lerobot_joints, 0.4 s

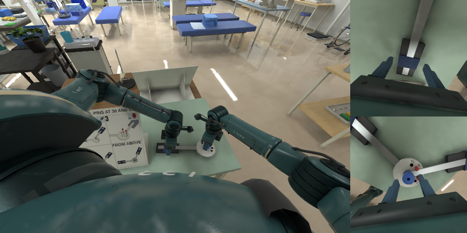R joints 62 -6 -90 55 -115 77 155, 464 77 67, 0 0 -100, 100 -1 0, 51. L joints 66 46 -107 101 64 -70 5, 366 245 38, -8 14 -99, -86 -51 -1, 80. Torso joints 481. Base. Head 31 49. Camera 96 41 647, 56 34 -75, 52 -85 0
{"right_j1.pos": 61.6, "right_j2.pos": -6.1, "right_j3.pos": -89.6, "right_j4.pos": 54.8, "right_j5.pos": -115.5, "right_j6.pos": 77.0, "right_j7.pos": 154.6, "right_grip.pos": 46, "left_j1.pos": 65.9, "left_j2.pos": 46.4, "left_j3.pos": -107.5, "left_j4.pos": 101.5, "left_j5.pos": 64.2, "left_j6.pos": -69.9, "left_j7.pos": 5.0, "left_grip.pos": 73, "t1.pos": 481.4, "forward.pos": 0.0, "left.pos": 0.0, "turn_left.pos": 0.0, "pan.pos": 31.4, "tilt.pos": 48.7}

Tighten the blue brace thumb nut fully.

{"right_j1.pos": 68.2, "right_j2.pos": 3.2, "right_j3.pos": -86.2, "right_j4.pos": 71.8, "right_j5.pos": -111.5, "right_j6.pos": 85.6, "right_j7.pos": 155.9, "right_grip.pos": 46, "left_j1.pos": 75.0, "left_j2.pos": 52.9, "left_j3.pos": -105.4, "left_j4.pos": 116.9, "left_j5.pos": 69.7, "left_j6.pos": -79.6, "left_j7.pos": 9.3, "left_grip.pos": 73, "t1.pos": 481.5, "forward.pos": -0.1, "left.pos": 0.0, "turn_left.pos": 0.0, "pan.pos": 31.3, "tilt.pos": 48.6}
